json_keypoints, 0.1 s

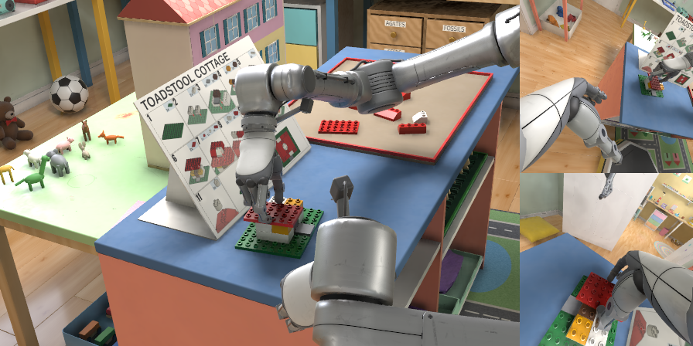R 663 -75 66, -18 2 -98, 41 91 -5, 34, tips 13 15 126, 17 83 125, 7 47 74, -11 45 65. L 603 299 176, -53 -63 -57, -83 25 50, 104, tips 9 10 133, 25 -112 135, 6 -113 135, -11 -113 131. Base. Camera 719 974 716, -3 -88 -48, -100 7 -7
{"right": {"points": [684.6, -78.1, 183.7, 652.3, -100.0, 67.0, 674.5, -50.9, 64.1], "thumb": [13.5, 15.0, 126.1], "index": [16.7, 83.3, 124.6], "middle": [6.7, 47.0, 73.6], "ring": [-10.6, 44.5, 65.2]}, "left": {"points": [667.4, 373.9, 244.1, 552.2, 314.2, 206.6, 654.7, 283.5, 144.6], "thumb": [8.8, 9.9, 133.1], "index": [24.9, -112.4, 134.8], "middle": [6.5, -112.6, 135.3], "ring": [-11.4, -113.1, 131.3]}, "base": [0.0, 0.0, 0.000]}

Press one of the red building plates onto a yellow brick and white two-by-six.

{"right": {"points": [683.9, -78.8, 182.1, 654.9, -93.8, 64.9, 670.9, -58.3, 62.9], "thumb": [13.5, 21.4, 125.0], "index": [17.1, 77.8, 123.8], "middle": [6.7, 47.0, 74.2], "ring": [-10.6, 44.6, 65.5]}, "left": {"points": [667.3, 373.6, 244.3, 552.1, 313.9, 206.9, 654.6, 283.2, 144.8]}, "base": [0.0, 0.1, 0.000]}
